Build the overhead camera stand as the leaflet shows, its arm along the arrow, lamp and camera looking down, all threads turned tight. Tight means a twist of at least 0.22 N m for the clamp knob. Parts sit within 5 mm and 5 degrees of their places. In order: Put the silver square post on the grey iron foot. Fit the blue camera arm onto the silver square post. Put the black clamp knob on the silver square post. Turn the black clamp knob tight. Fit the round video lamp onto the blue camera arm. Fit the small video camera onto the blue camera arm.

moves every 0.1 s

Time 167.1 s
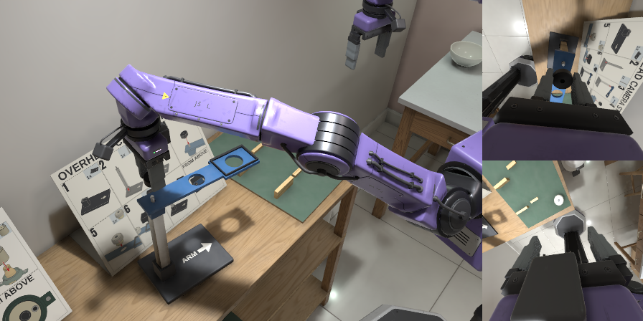C544 R581665510500600500583500555094e660615483 L455674410501600500439500579036e536630391

L494517496
L496515497
L498513499
L500512499
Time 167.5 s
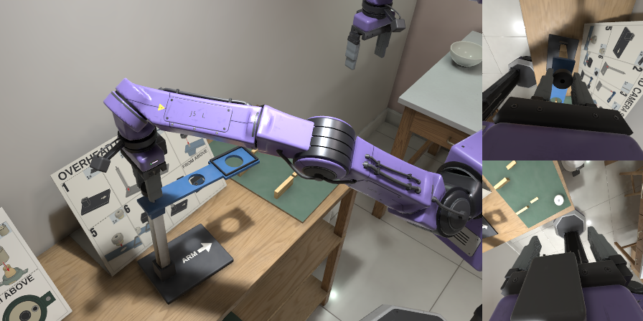C544 R581665510500600500583500555094e660615483 L453679409501600500438500579036e535632390

L500511500
L500507500
L500504500
hold
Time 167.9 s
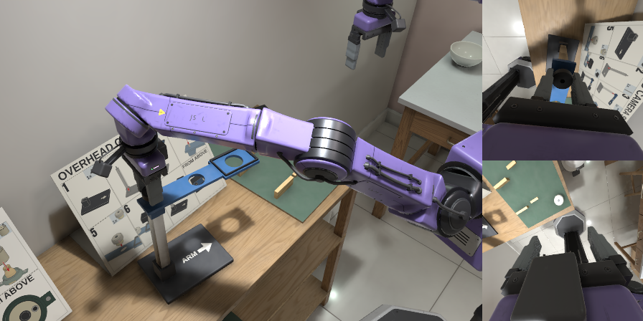C544 R581665510500600500583500555094e660615483 L453682409501600500438500579036e535632390

hold
hold
L500499500499477500500
L501499500499455500500
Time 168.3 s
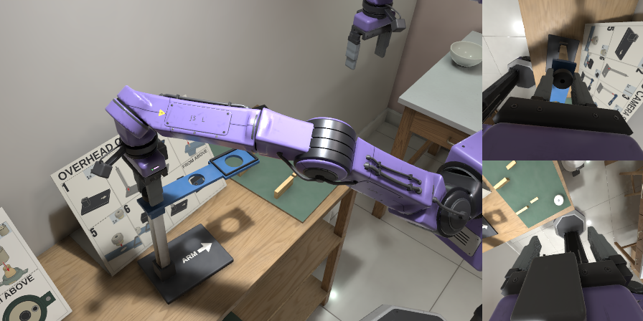C544 R581665510500600500583500555094e660615483 L453682409501600500435500576036e535632390

L501499500499437500500
L501499500500433501500
L501500500500432501500
L501500500500432500500
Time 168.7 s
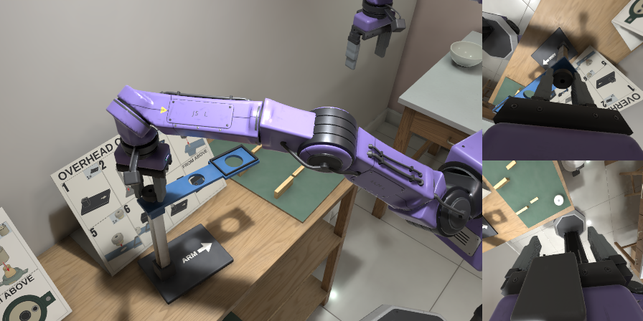C544 R581665510500600500583500555094e660615483 L454682409500600500401500511036e536630393

L501500500500432500500
L500499500500432500500
L500499500500432500500
L501499500500432500500e502498516
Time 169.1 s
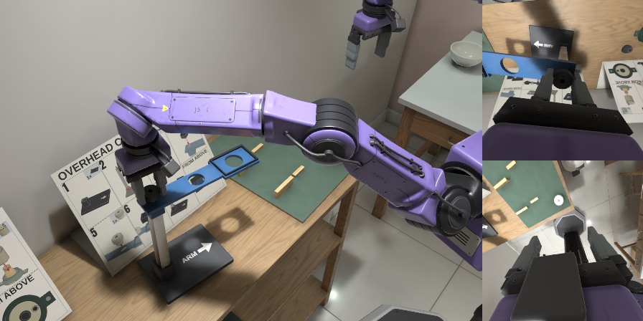C544 R581665510500600500583500555094e660615483 L454682409500600500423500436036e537629398

L501500500500432500500
L501500500500432500500
L500500501500431500500
L500500501500431500500
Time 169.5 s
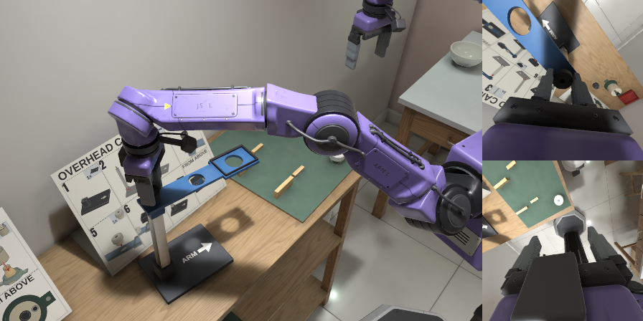C544 R581665510500600500583500555094e660615483 L454682409500600500492500400036e538628403

L500500500500431500500
L500500500500436500500
L500502500500454500500
L500505500500479500500
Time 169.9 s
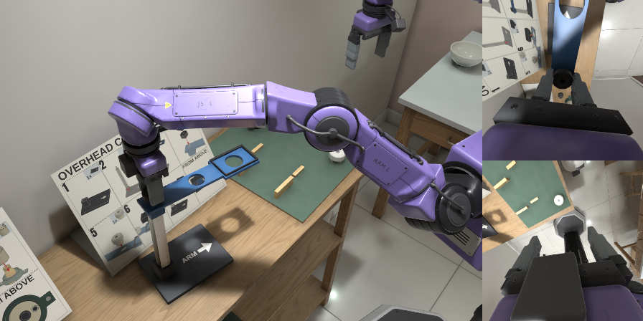C544 R581665510500600500583500555094e660615483 L454682409500600500562500421036e538629406

L500505500500515500500
L500503499500543500500
L500501499500562500500
L500501499500568500500e499499492
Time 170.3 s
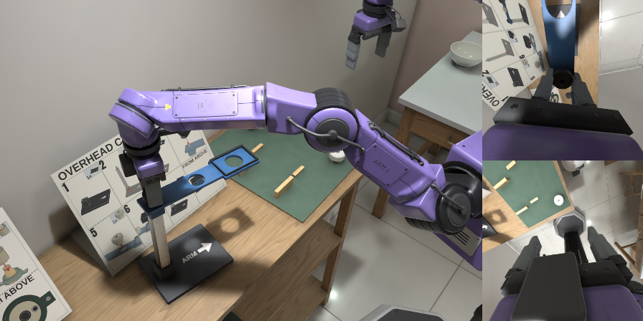C544 R581665510500600500583500555094e660615483 L454683409500600500533500405036e538629404

L499501499500569500500
L499501500500569500500
L499501500501570500500
L499501500501570500500
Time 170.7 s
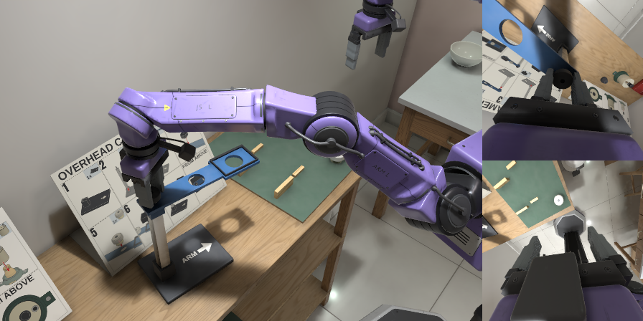C544 R581665510500600500583500555094e660615483 L454683409500600499454499411036e538629401

L499501500501570500500
L499501500501570499500
L499501500501570499500
L499501500501570499500
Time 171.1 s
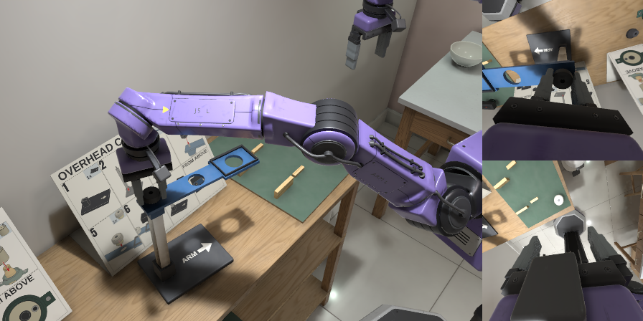C544 R581665510500600500583500555094e660615483 L454683408500600499404500473036e537629396

L500501500501570499500
L500501500501570499500
L500501500501570499500
L500501501500570499500
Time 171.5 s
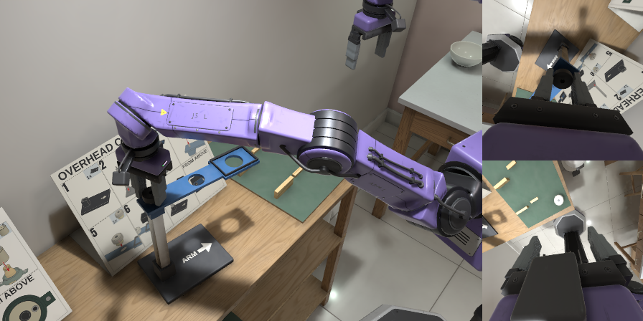C544 R581665510500600500583500555094e660615483 L454684408500600500415500552036e536631391

L500501501500569500500
L500501501500569500500
L500501501501570500500
L499501500501570499500
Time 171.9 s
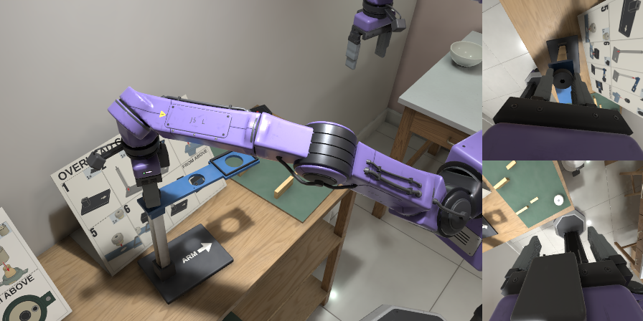C544 R581665510500600500583500555094e660615483 L454684409500600499480501598036e534633387

L499501500501570499500
L499501501501566500500
L500501501501547500500
L500501501501525500500
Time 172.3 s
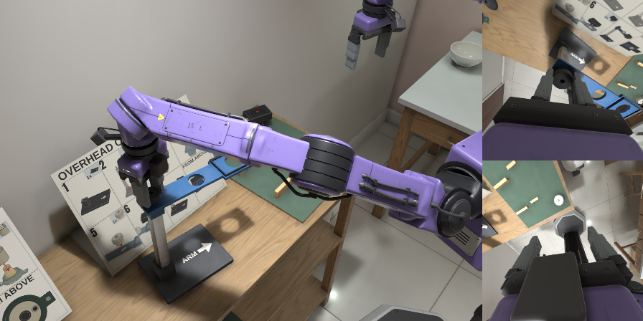C544 R581665510500600500583500555094e660615483 L453684409500600499552501585036e533636384

hold
hold
hold
L500501500501500500512
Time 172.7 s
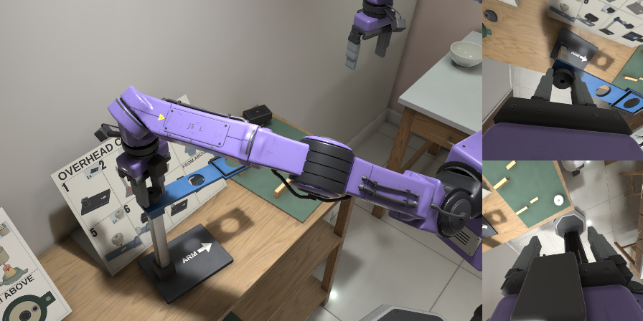C544 R581665510500600500583500555094e660615483 L453684409500600499558501581036e533636383

hold
hold
hold
L501499500500496500500
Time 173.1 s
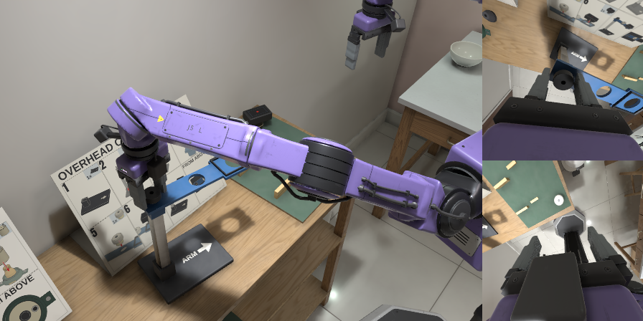C544 R581665510500600500583500555094e660615483 L453684409500600500558500581048e533636383

L501499500500477500500
L501499501500456500500
L500500500500439500500
L500499500500433500500
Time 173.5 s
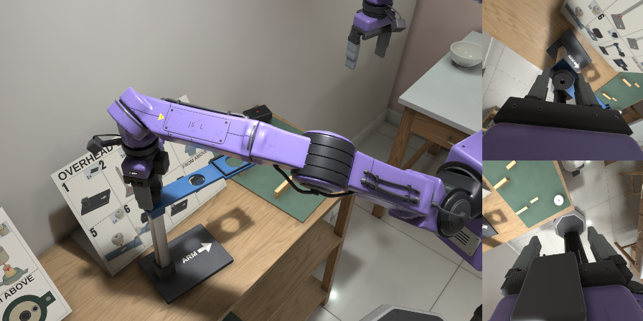C544 R581665510500600500583500555094e660615483 L453684409500600500512500599048e534634385

L500500500500432500500
L501499500500432500500
L501499500500431500500
L501499500500431500500
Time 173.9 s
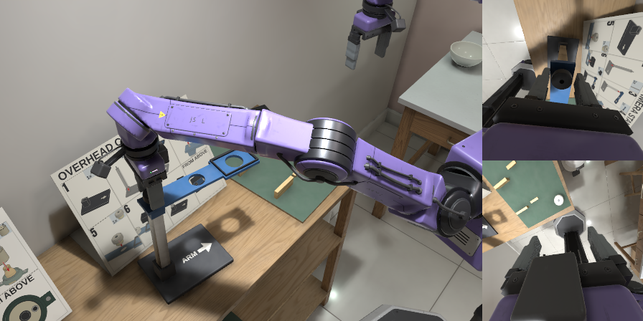C544 R581665510500600500583500555094e660615483 L454684409501600500437500578048e535632389

L500499500500431500500
L500499500500432500500
L500500500499432500500
L500500500499431500500
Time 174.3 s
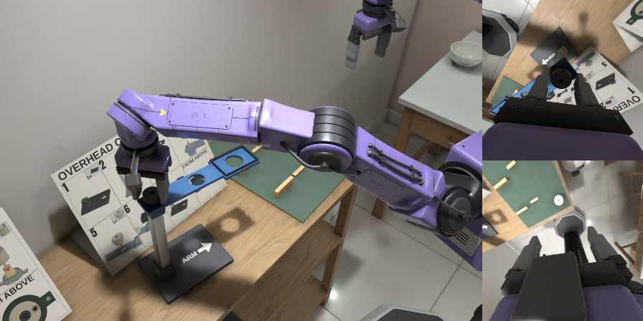C544 R581665510500600500583500555094e660615483 L453684409500600500400500508048e536630393

L500499500500431500500
L501499500500431500500
L501499500500432500500
L501500500500432500500
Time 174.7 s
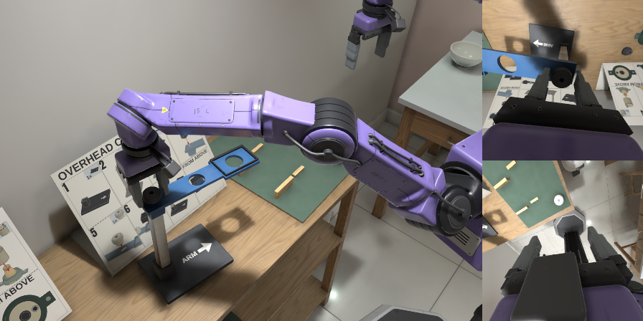C544 R581665510500600500583500555094e660615483 L454684409500600500425500434048e537629398

L500499500500431500500
L500499500500431500500
L500499500500431500500
L500500500500431500500
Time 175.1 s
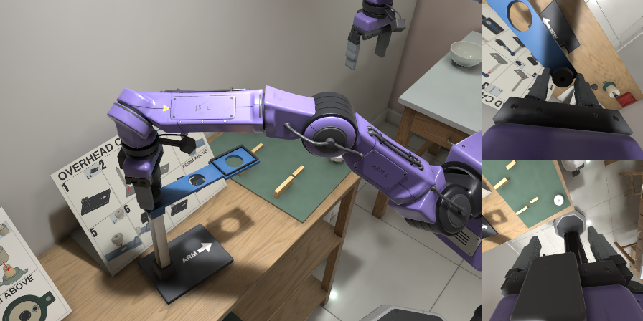C544 R581665510500600500583500555094e660615483 L453683409500600500496500400048e537629402

L500500500500431500500e501501514
L501500500500432500500
L501499500500432500500
L501499500500432500500
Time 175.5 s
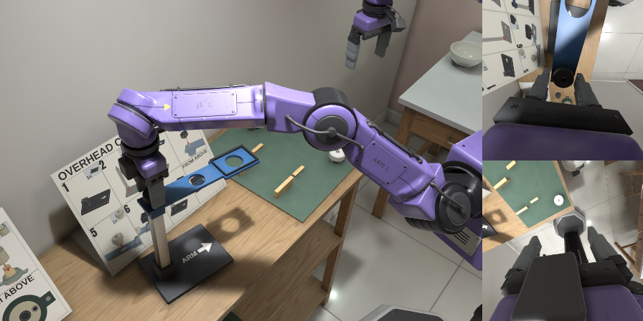C544 R581665510500600500583500555094e660614483 L454683409500600500569500428048e538629406

L500499499500431500500
L500499499500431500500
L500499499500431500500
L500500500500435500500
